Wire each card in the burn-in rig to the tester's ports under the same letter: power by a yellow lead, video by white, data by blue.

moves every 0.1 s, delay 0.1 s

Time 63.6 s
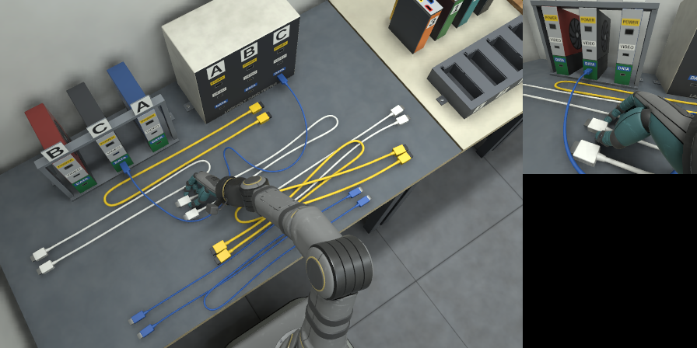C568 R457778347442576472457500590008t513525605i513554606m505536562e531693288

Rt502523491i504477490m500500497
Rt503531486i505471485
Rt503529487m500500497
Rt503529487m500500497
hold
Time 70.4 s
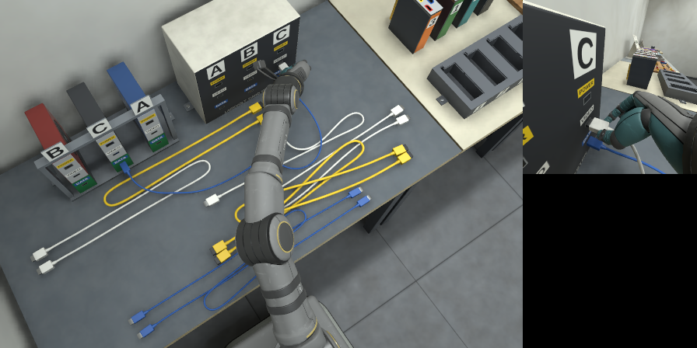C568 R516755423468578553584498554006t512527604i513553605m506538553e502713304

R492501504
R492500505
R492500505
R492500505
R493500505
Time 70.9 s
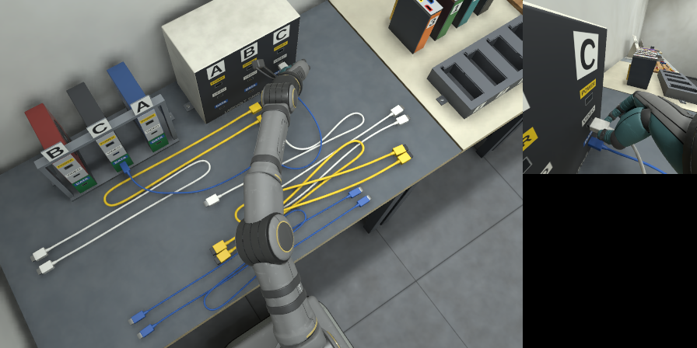C568 R516755423468579553584498554005t512528604i513553606m506538553e502714305

R493501505
R493503505
R493505505
R493506505
hold
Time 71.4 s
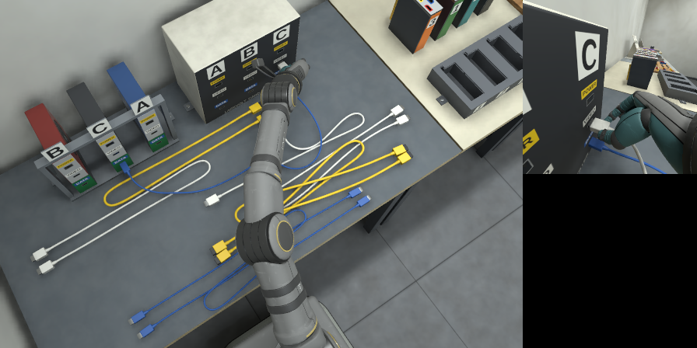C568 R516755423468579553584498554005t511528604i513553606m506538553e502714305

R493502504
R492499504
R492497504
hold
R492500505t509533482
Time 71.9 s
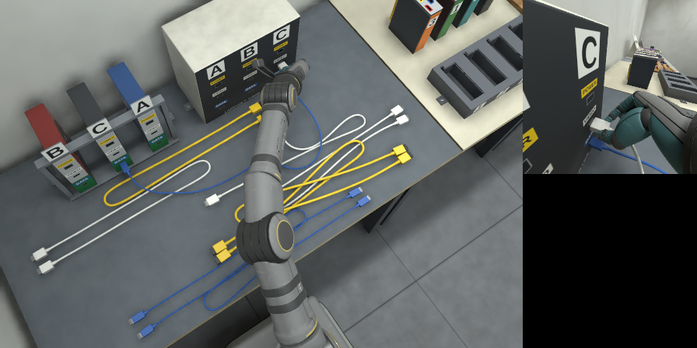C568 R516756424468579553584498554005t511528604i513554606m506538553e502715305

R493503505
R493506505
hold
hold
R494501503
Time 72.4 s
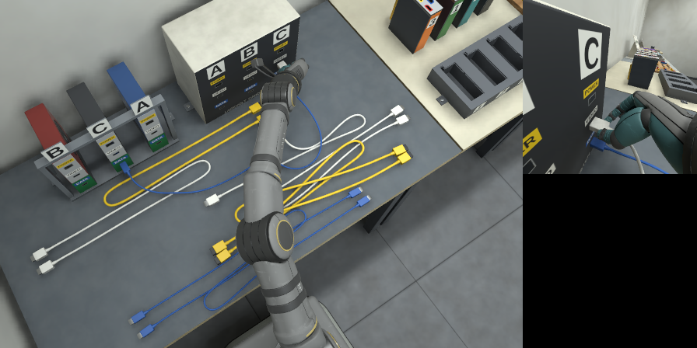C568 R515756424468579553584498554005t513528604i513553606m506538553e502715306

R494499503
R495499502
R496499502
R499500500
R501500499
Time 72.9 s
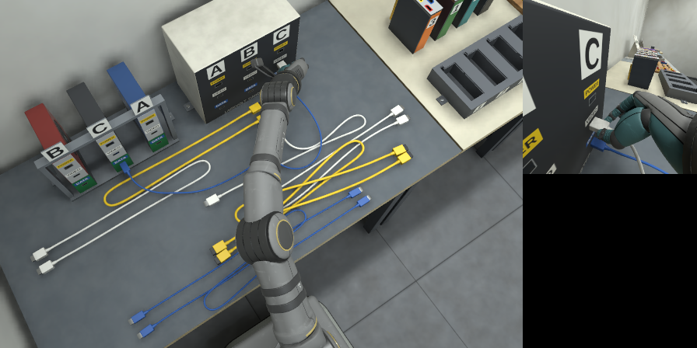C568 R515755424468579553584498554005t513528604i513553606m506538553e502715305

R502500499
R501499500
hold
hold
Rt504532483i507466481
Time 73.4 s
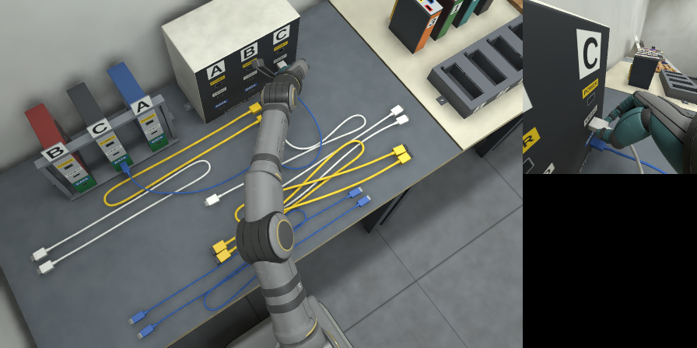C568 R515756424468578553584498555005t514527604i513553605m506538553e502714305

Rt502517494i503482494
Rt500499500i500500501
Ri500501500
Rt500499500i500501500
Rt501499500i500502499
Rt501498499i500503499
Rt500493499i500506499m500500502
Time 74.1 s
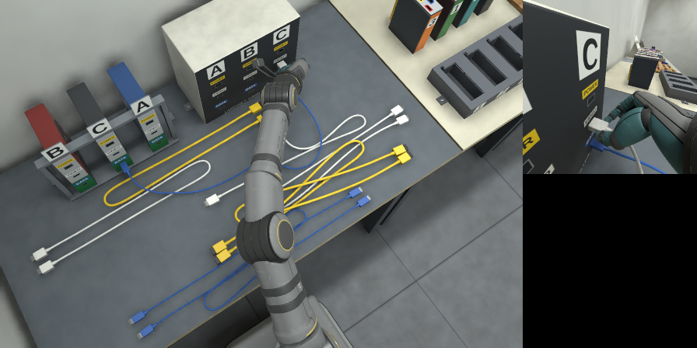C568 R515755424468578553584498554010t514524605i512556606m506538553e502714305

Rt499494500i500504500m500498506
Ri500502500m500498506
Rt499499500m500499506
Rt499500500m500501505
hold
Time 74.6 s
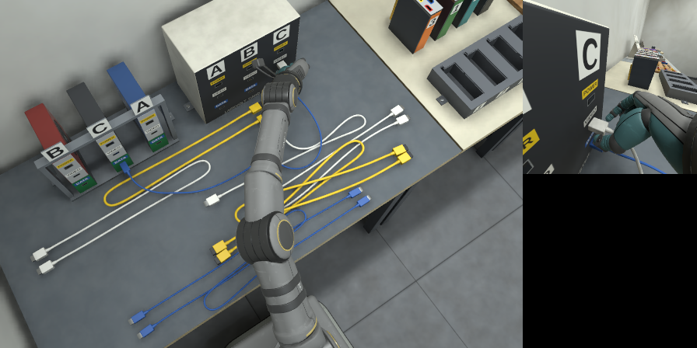C568 R516755424468578553584498554017t513518604i512560605m506536559e502714305

R502497497m500500502
R504493494m500500501
R507486488
R511480482
R515476477
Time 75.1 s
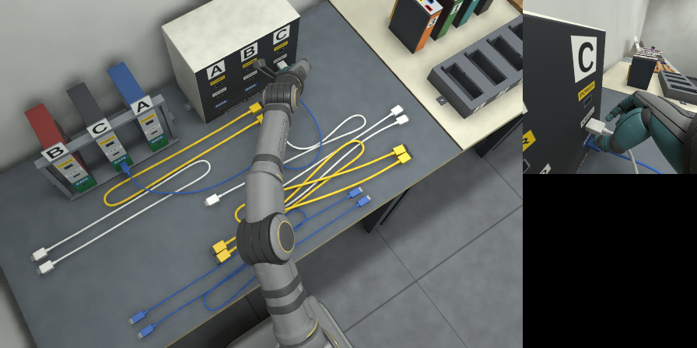C568 R517754422468578553584498554017t513518604i513560605m506536562e502712304

R517475474
R516479475
R513485480
R509491486
hold
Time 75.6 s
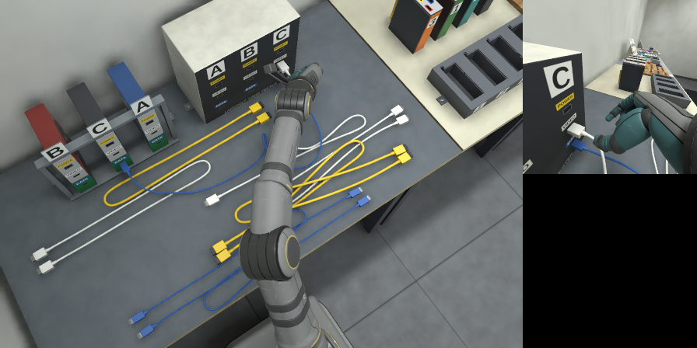C568 R522745413468578553584498554017t513518604i513560605m506536562e504702295

hold
hold
hold
B500499500
B500490500
B500475500
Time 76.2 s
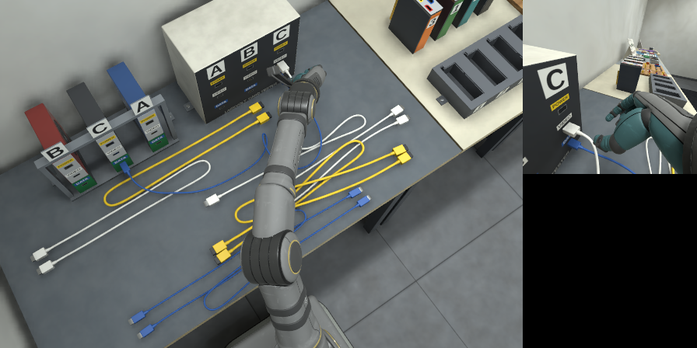C568 R524744411468578553584498554017t513518604i513560605m506536562e505700293

B500458501
B500447501
B501442501
B501443500
B501451500
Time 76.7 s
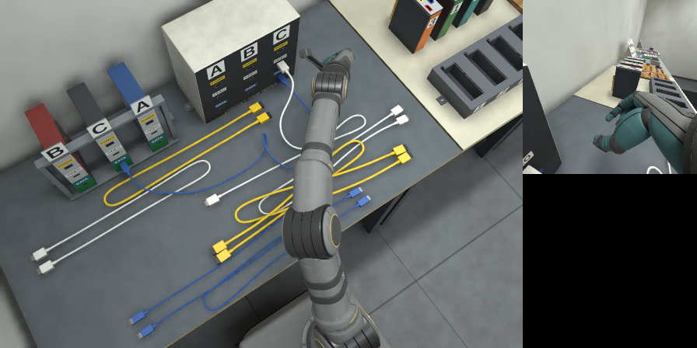C568 R543744424467578553584498555017t513518604i513560605m506536562e522700305

B500464500
B500481501
hold
hold
hold
